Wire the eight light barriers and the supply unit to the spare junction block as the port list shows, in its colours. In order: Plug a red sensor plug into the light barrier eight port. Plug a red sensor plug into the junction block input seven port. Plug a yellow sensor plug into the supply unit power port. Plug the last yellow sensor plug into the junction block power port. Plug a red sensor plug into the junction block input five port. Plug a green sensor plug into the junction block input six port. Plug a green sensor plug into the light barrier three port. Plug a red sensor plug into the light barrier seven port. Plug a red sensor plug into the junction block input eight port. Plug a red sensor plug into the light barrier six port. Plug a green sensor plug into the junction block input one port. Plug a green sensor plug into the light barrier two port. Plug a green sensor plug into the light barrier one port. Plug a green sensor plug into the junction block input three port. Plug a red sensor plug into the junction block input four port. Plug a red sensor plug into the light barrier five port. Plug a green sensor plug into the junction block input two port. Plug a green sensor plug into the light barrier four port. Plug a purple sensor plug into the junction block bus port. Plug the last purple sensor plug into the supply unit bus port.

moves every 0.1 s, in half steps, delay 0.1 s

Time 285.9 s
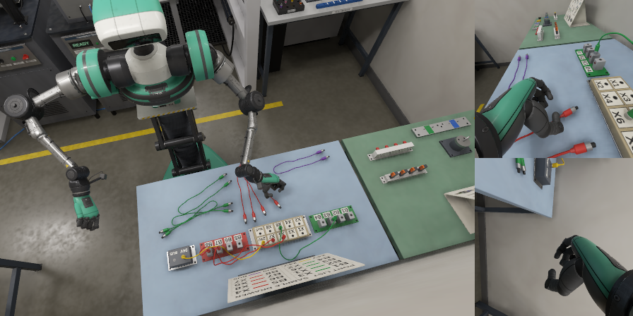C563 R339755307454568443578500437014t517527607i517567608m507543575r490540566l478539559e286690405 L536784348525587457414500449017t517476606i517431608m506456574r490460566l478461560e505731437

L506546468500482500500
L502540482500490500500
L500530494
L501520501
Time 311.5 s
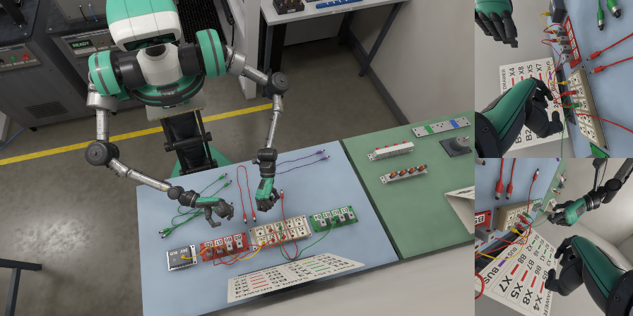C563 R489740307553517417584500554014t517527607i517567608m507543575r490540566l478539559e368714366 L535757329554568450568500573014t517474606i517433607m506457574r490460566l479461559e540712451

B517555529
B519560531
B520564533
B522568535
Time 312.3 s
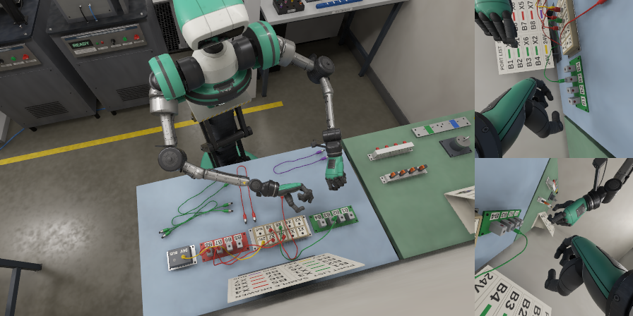C563 R571741326568517429573500569014t517527607i517567608m507543575r490540566l478539559e441714361 L613757356562568461553500585014t517474606i517433607m506457574r490460566l479461559e594712477

B521568535
B520565533
B520561531
B518555529
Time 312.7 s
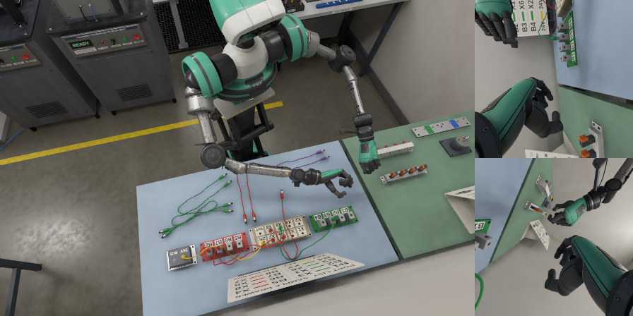C563 R612741342574517435566500575014t517527607i517567608m507543575r490540566l478539559e478714364 L650758376565568468544500590014t517474606i517433607m506457574r490460566l479461559e619712494

B516550526
B514543522
B512536519
B509528515
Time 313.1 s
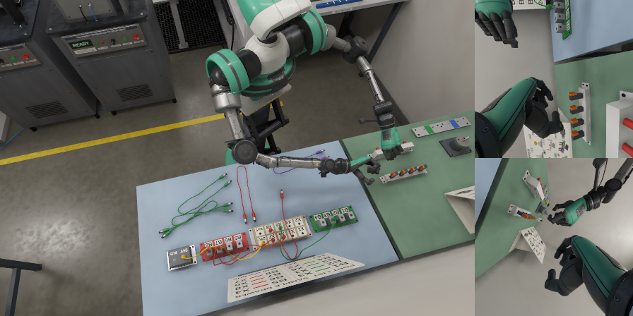C563 R638741355578518440560500580014t517527607i517567608m507543575r490540566l478539559e503714368 L674758391567568472538500592014t517474606i517433607m506457574r490460566l479461559e635712507

B507521510
B504512506
hold
hold
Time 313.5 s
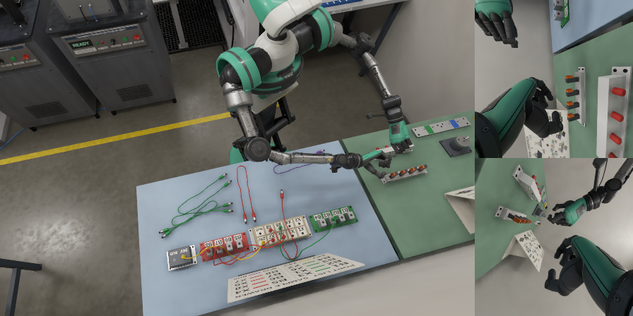C563 R646741359580518442559500581014t517527607i517567608m507543575r490540566l478539559e511714369 L681758397568568473536500593014t517474606i517433607m506457574r490460566l479461559e640712512

hold
hold
hold
hold
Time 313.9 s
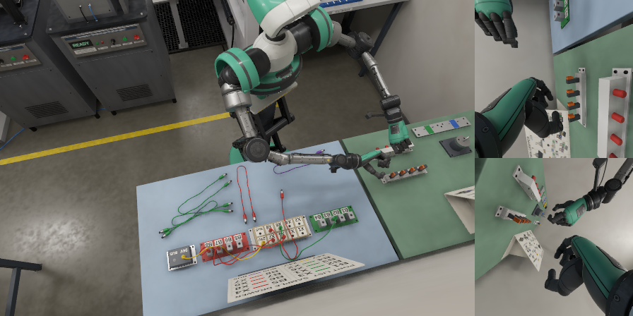C563 R645741359580517442559500581014t517527607i517567608m507543575r490540566l478539559e511714369 L680757396568568474536500593014t517474606i517433607m506457574r490460566l479461559e640712512

hold
hold
R486498496504506504500
R471500494509516510500t500498500i499502500
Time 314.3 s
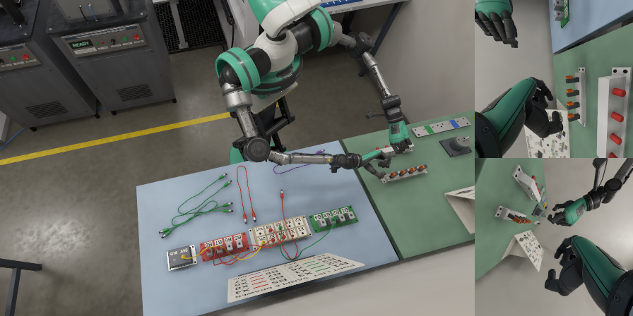C563 R645741359579519441560500580014t517527607i517567608m507543575r490540566l478539559e510713369 L680757396568568474536500593014t517474606i517433607m506457574r490460566l479461559e640712512

R447500489520528520500
R424502484530540527500i500502500
R403504479539548532500
R389510475546552534500
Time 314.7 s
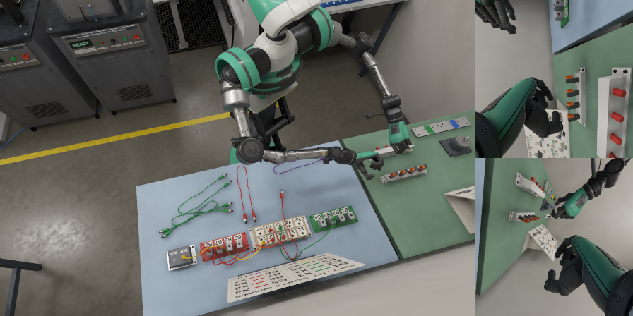C563 R629742355556543430579498562017t517525607i517569608m507543575r490540566l478539559e501705363 L680757396568568473536500593014t517474606i517433607m506457574r490460566l479461559e640712512

R384512472551550533500
R384516472552546528500
R384518472555542523500
R385520471558540520500
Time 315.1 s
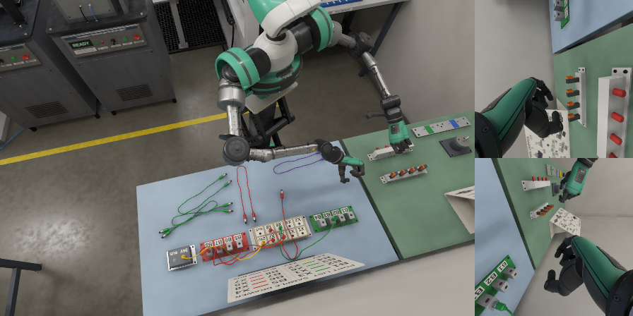C563 R604747349522576439595498532017t517525607i517570608m507543575r490540566l478539559e488698360 L680757396568568473536500593014t517474606i517433607m506457574r490460566l479461559e640712512

R385524471560534516500
R385526471559530512500
R385532471559526509500
R388538471560522508500
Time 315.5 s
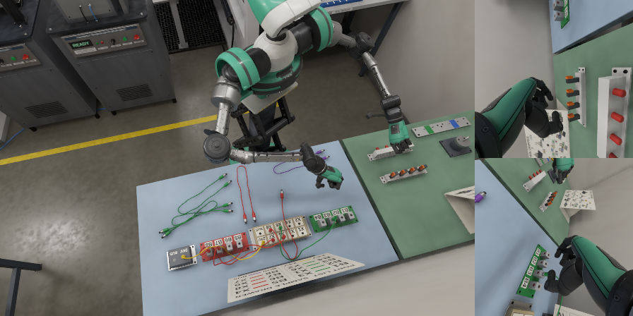C563 R579753345504596472600499510017t517525607i517570608m507543575r490540566l478539559e471695361 L680757396568568473536500593014t517474606i517433607m506457574r490460566l479461559e640712512

R391548474561518505500
R395554476561514502500
R404566476559510500500
R415576480559506500500
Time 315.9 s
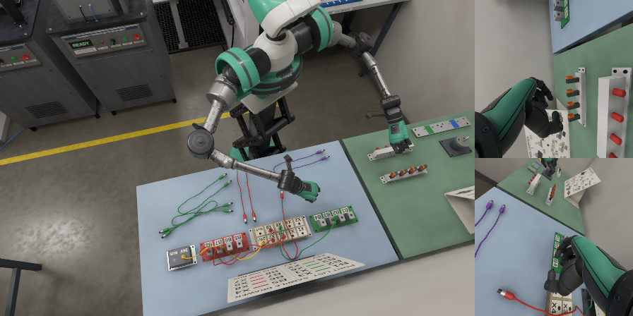C563 R557764342500599514600500499017t517525607i517570608m507543575r490540566l478539559e459696366 L680757396568568473536500593014t517474606i517433607m506457574r490460566l479461559e640712512

R433580488554502500500
R452574495547500498500
R472558498534500499500e533532498
R484538501521500500500
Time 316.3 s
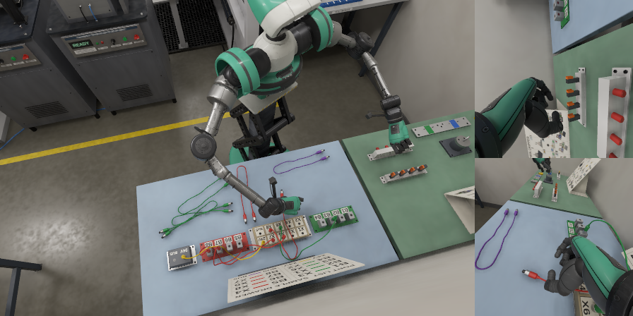C563 R546779342501589546600500498017t517525607i517570608m507543575r490540566l478539559e463704366 L680757396568568474536500593014t517474606i517433607m506457574r490460566l479461559e640712512

R494518500510498499500
hold
R500500500
hold
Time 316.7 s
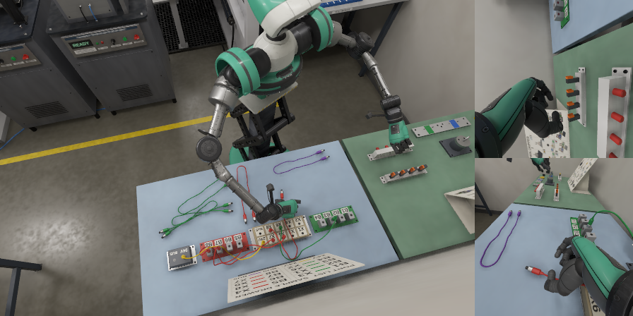C563 R546781342501586550600499499017t517525607i517570608m507543575r490540566l478539559e466705366 L680757396568568474536500593014t517474606i517433607m506457574r490460566l479461559e640712512

R499500501
R498506507
R496516517
R491530529
R488538540
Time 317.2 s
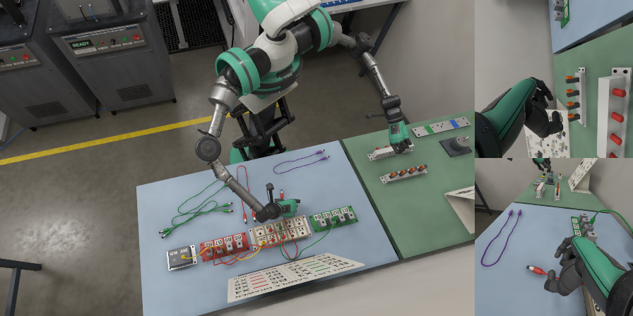C563 R545783344501586550600500499017t517525607i517570608m507543575r490540566l478539559e464706367 L680757396568568474536500593014t517474606i517433607m506457574r490460566l479461559e640712512

R488542540
R488542535
R493538522
R498532510
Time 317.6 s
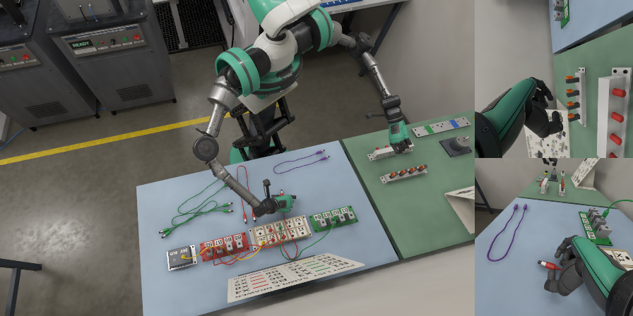C563 R543792352501586550600500499017t517525607i517570608m507543575r490540566l478539559e462709369 L680757396568568473536500593014t517474606i517433607m506457574r490460566l479461559e640712512

R501524501
R500516500
R500512503499500501500
Rt499505500i500495500
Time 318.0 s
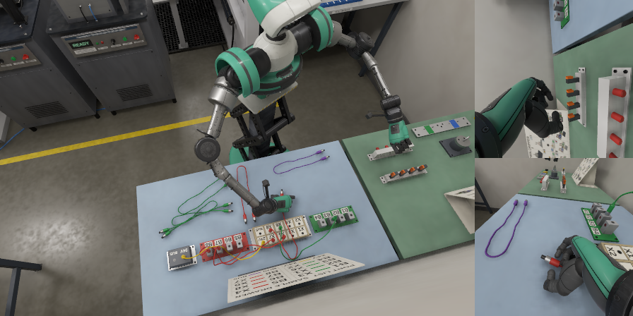C563 R543795352501586550600499499017t518525606i517569607m507543574r490540566l478539559e463710369 L680757396568568473536500593014t517474606i517433607m506457574r490460566l479461559e640712512

hold
R497510503
Ri500496501
hold
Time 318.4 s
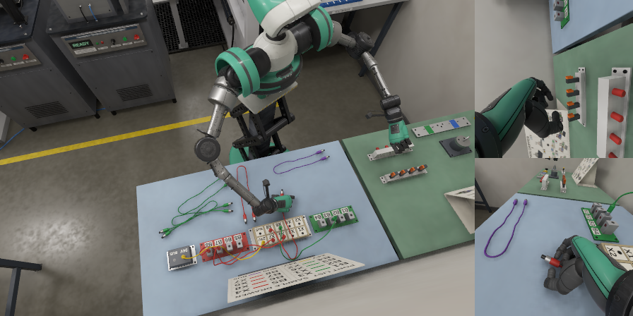C563 R543796352501587550600500499010t519529606i518565607m507543574r490540566l478539559e463710369 L680757396568568473536500593014t517474606i517433607m506457574r490460566l479461559e640712512

Rt499502501i501496501
Rt499503501i500496501
Ri500495501
Rt499503500i499500500
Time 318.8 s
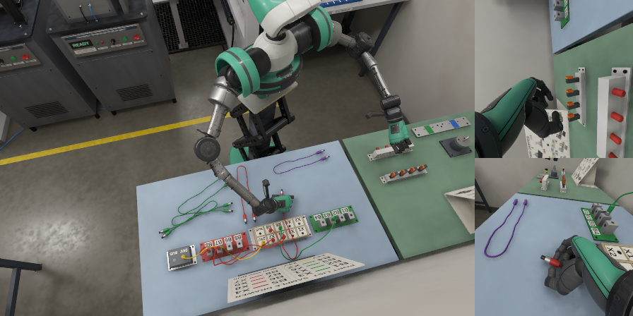C563 R543795352501587550600499499006t519531606i518561608m507543574r490540566l478539559e463710369 L680757396568568473536500593014t517474606i517433607m506457574r490460566l479461559e640712512

Rt499503500
Rt499501499i500497499
Rt499505498i501492497m500500498r500500498l501500498
Rt500510495i502488494m500500497r500500497
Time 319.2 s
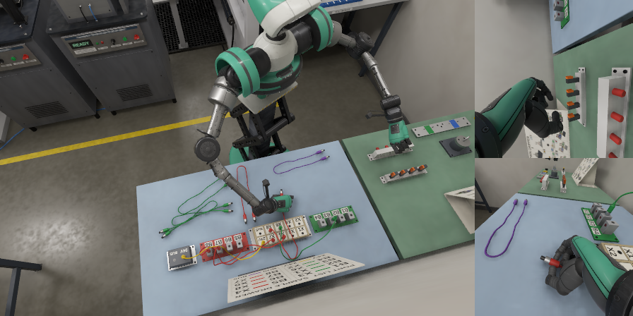C563 R543796352501587550600500499004t519533606i518560607m507543574r490540566l478539559e463710369 L680757396568568473536500593014t517474606i517433607m506457574r490460566l479461559e640712512

Rt500511495i502488494m500500497l501500497
Rt500512495i502489495m500500497r500500497
Rm500500497r500500497l500500498
Rm500500497l500500498
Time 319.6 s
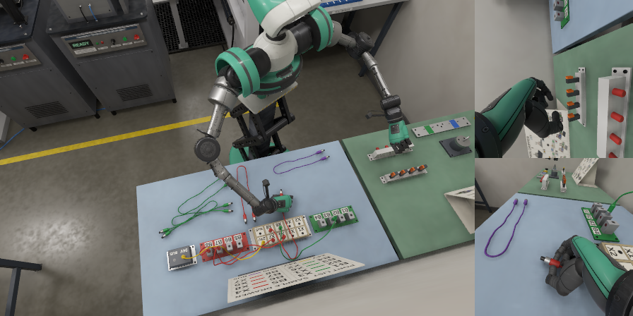C563 R543796353501587550600500499001t519534605i519558606m507544570r490540562l479539556e463710369 L680757396568568473536500593014t517474606i517433607m506457574r490460566l479461559e640712512

Rm500500497r500500497l500500498
hold
Rm500500497r500501497l500501498
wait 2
R499506501m500501498r500501499l500501498
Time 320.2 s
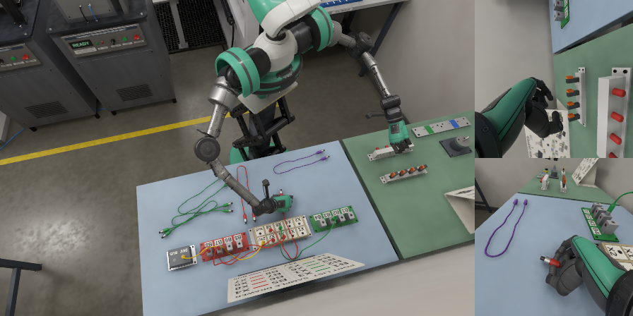C563 R543796352501587550600500499001t519534605i519558606m507544564r490541558l478541553e463710369 L680757396568568473536500593014t517474606i517433607m506457574r490460566l479461559e640712512

R499502501
R499494501
R499482501m500501499r499501499
R499466501t501509496i502490495
R499452501t500505498i501493497r500501499
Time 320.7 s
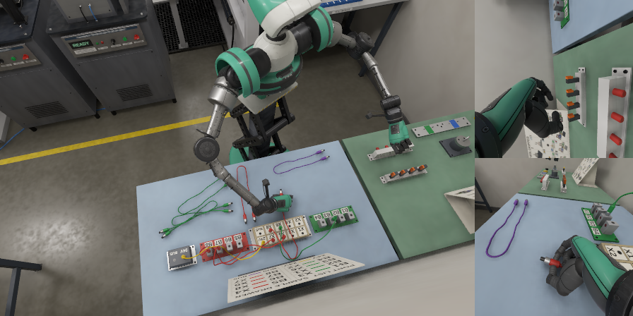C563 R543793353500587550600500499002t518534605i518558607m507545563r490542557l478541551e461708369 L680757396568568474536500593014t517474606i517433607m506457574r490460566l479461559e640712512

R499452501t500503499i501495498r500501499
R500462500t500503498e488474495
R500476500i501494497e495486497
Re499494499
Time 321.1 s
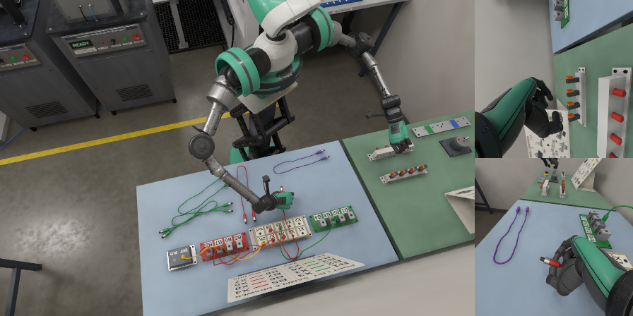C563 R542785353500587550600500499003t518534606i518558608m507545562r490543556l478541551e458704368 L680757396568568473536500593014t517474606i517433607m506457574r490460566l479461559e640712512

hold
hold
hold
hold
hold
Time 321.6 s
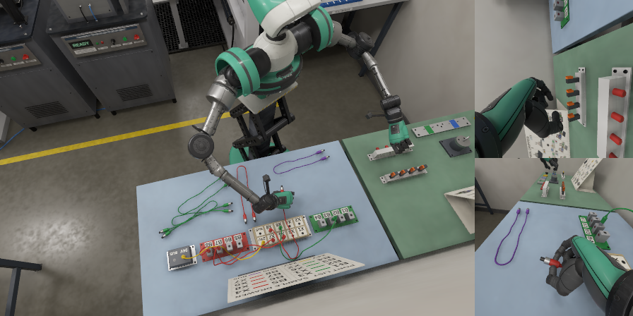C563 R542784353500587550600500499003t518534606i518558608m507545562r490543556l478541551e458704368 L680757396568568474536500593014t517474606i517433607m506457574r490460566l479461559e640712512

R501500501
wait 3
R500486500
R500470500
R500444500
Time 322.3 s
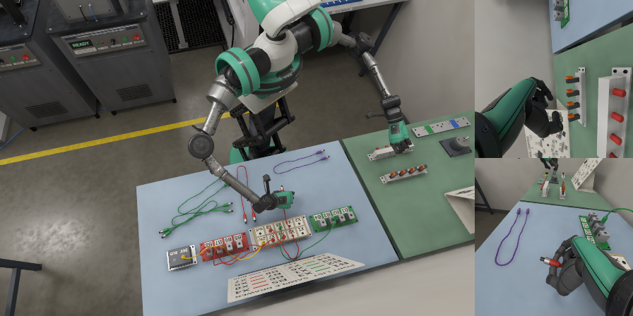C563 R543783353501587550600500499003t518534606i518558608m507545562r490543556l478541551e457702368 L680757396568568474536500593014t517474606i517433607m506457574r490460566l479461559e640712512

R500422500
R500410500t501504498
R499414501t501506498i502492496
R499434501t501507497i502491495
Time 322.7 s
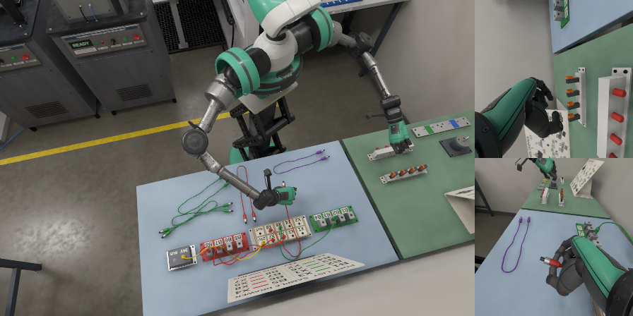C563 R543767353501587550600500499003t518534606i518558608m507545562r490543556l478541551e452696369 L680757396568568473536500593014t517474606i517433607m506457574r490460566l479461559e640712512

R500456500t501508496i502490494
R500478500t501507496i501491495
Rt500504498i500495497
hold
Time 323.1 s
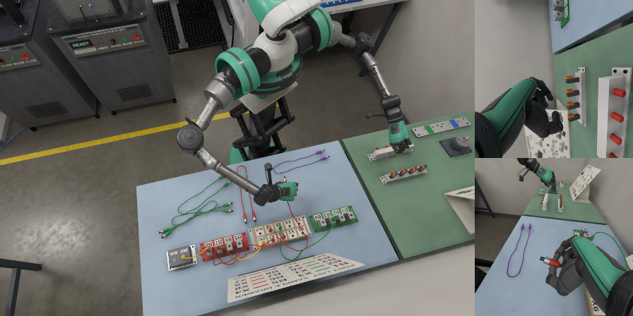C563 R543759353500587550600500499003t519534606i518558607m507545562r490543556l478541551e451694370 L680757396568568474536500593014t517474606i517433607m506457574r490460566l479461559e640712512

hold
Ri501494497
hold
hold
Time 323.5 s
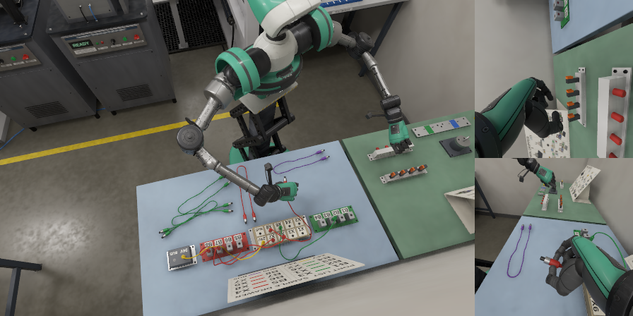C563 R543759353500587550600500499003t519534606i518558608m507545562r490543556l478541551e451694370 L680757396568568474536500593014t517474606i517433607m506457574r490460566l479461559e640712512

hold
B500501494
B500501480
B500501464
B501502450
B501503438
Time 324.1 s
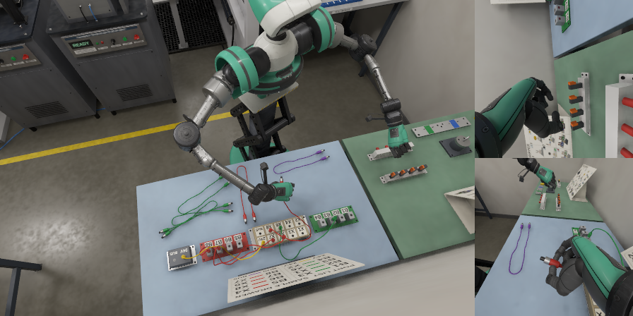C563 R535759353504587550600500492003t518534606i518558608m507545562r490543556l478541551e443694377 L675757386566568469543500590014t517474606i517433607m506457574r490460566l479461559e644712502

B501503430
B500502427
B500502428
B500502434
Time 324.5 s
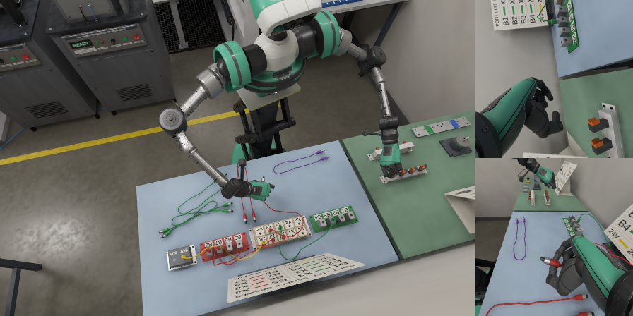C563 R513759354514587548596500472003t518534606i518558608m507545562r490543556l478541551e427694397 L657757359558568456560500580014t517474606i517433607m506457574r490460566l479461559e649712478

B501502444
B501502457
B500501473
hold
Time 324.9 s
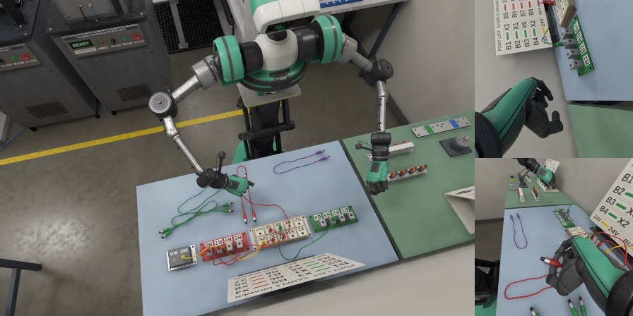C563 R497759358521587545591500458003t518534606i518558608m507545562r490543556l478541551e419694412 L640757342552568448571500571014t517474606i517433607m506457574r490460566l479461559e650712463

hold
hold
hold
hold
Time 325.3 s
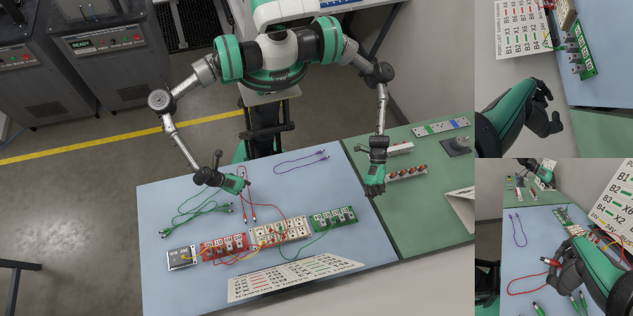C563 R495759359521587545590500457003t518534606i518558608m507545562r490543556l478541551e419694412 L639757341551568448572500570014t517474606i517433607m506457574r490460566l479461559e650712463

hold
R498496491494500503500 L490494498500502500500
R493490480487498506500 L475490496499506499500
R488486460474498513500 L450484489497512497500
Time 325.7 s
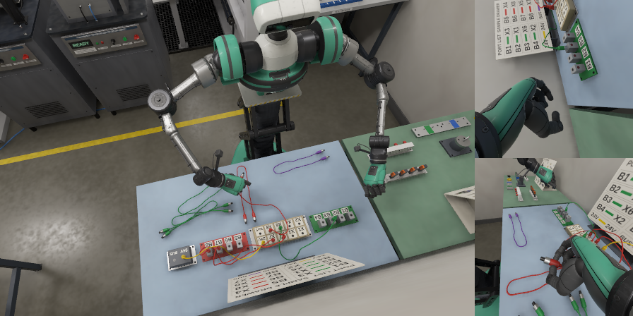C563 R495759357520588543591500458003t518534606i518558608m507545562r490543556l478541551e419693412 L638757340550568447572500569014t517474606i517433607m506457574r490460566l479461559e650712462

R483484442464496516500 L430480482496518496500
R480484424452494521500 L406480476495522497500
R478488412443494524500t501503499 L392482473495526497500
R477492405439494525500t501504498 L383486471493528495500
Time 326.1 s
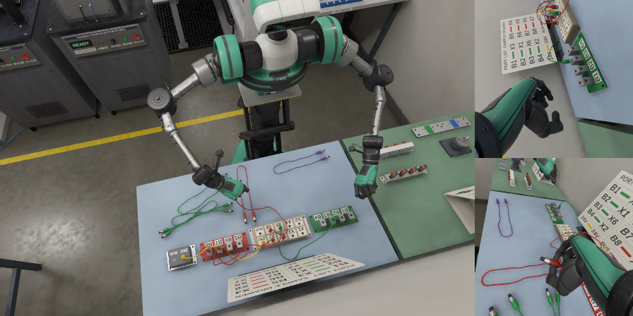C563 R491756343507598517592500461003t518534606i518558608m507545562r490543556l478541551e420692410 L622753336545565439581500559014t517474606i517433607m506457574r490460566l479461559e647714457

R477498405439494525500t501506498i501492496 L380490471493528495500
R477506405439494525500t501507497i502491495 L380496471493528495500
R477512405439494522500t501509496i502490494 L380498471493528498500
R477520405438494523500t501510495i502489494 L381500472493528498500
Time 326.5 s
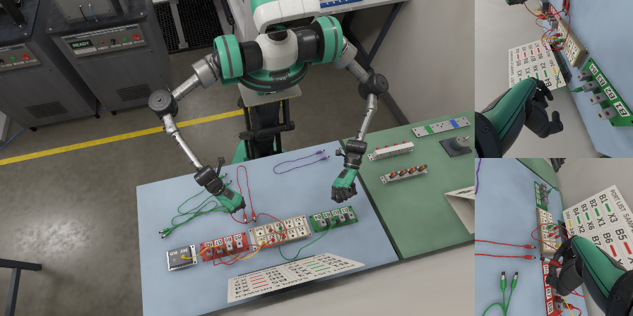C563 R486757322490596475594500465003t519533606i518558607m507545562r490543556l478541551e422694408 L597751330534561428591499542014t517474606i517433607m506457574r490460566l479461559e639718446

R481528407436494522500t501511494i502488493e518518484 L381498472493528498500
R485540411436494522500 L381500472492528497500
R489546419438494521500 L380500471492528500500
R495552432444494518500 L381502472492528500500
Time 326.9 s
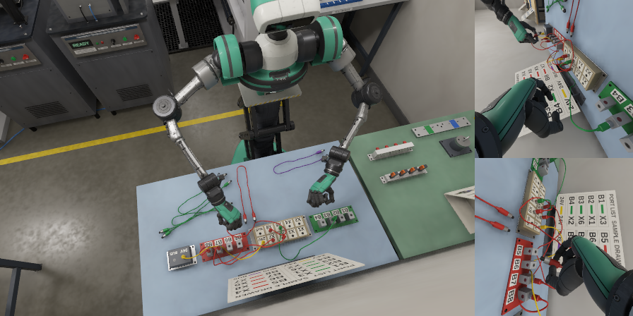C563 R482762301479574436595500469002t519534606i518558607m507545562r490543556l478541551e427700404 L571751323519556420597499523014t517474606i517433607m506457574r490460566l479461559e629719435

R497548446451494514500 L384502472492528500500
R498540464465496509500 L397502474492524500500
R495530480477498507500 L413502478494520500500
R498516491t501509496i502490494 L438500488496516501500
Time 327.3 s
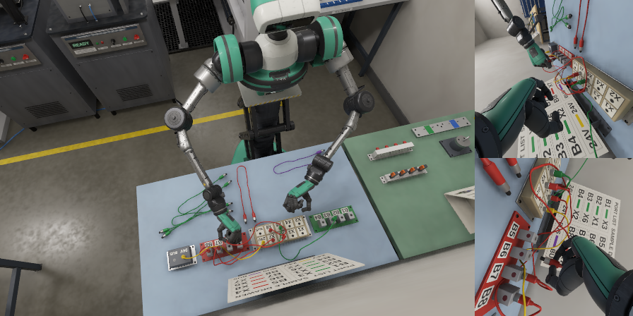C563 R482770290477550417596500473002t519534606i519558607m507545562r490543556l478541551e434715406 L548752317505551414600500505014t517474606i517433607m506457574r490460566l479461559e618715424

Rt501508497i502491495 L462500494497510500500
Rt501503499i501495498l500501500 L483500496
hold
Rt500504498
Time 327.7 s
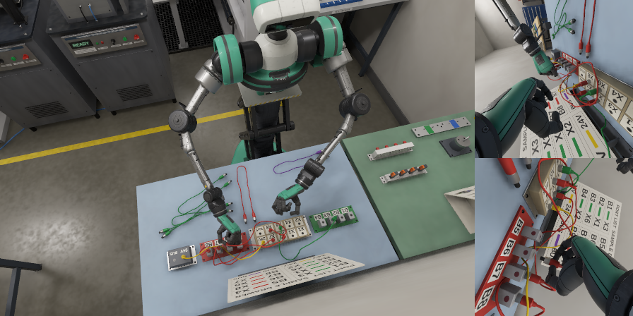C563 R482771289476547415596500473003t519533606i519558608m507545562r490543556l478542551e435717406 L540752315500550413600499499014t517474606i517433607m506457574r490460566l479461559e615714421

hold
hold
hold
R499500501
